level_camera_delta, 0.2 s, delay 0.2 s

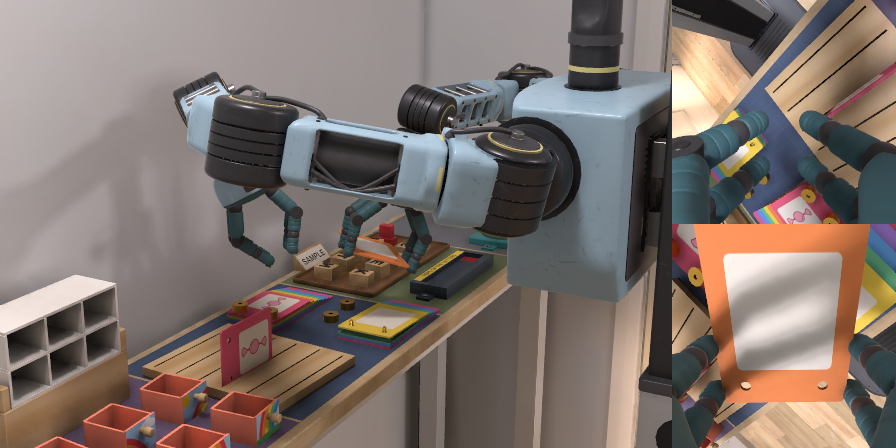R 60 504 1529, -32 95 -7, 93 33 18, 84, tips 19 -50 131, 19 50 131, -19 50 132, -19 -50 132. L -85 459 1408, 42 91 -7, -89 39 -24, 20, tips 19 18 131, 19 -18 131, -19 -18 131, -19 18 131. Base. Camera 1455, 0 29 96, 100 1 0

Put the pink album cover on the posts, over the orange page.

R510532518500550476485t500515500i500475499m500475500r500524500 L488524491491554525501i500500500m500500500r500500500 B500500500
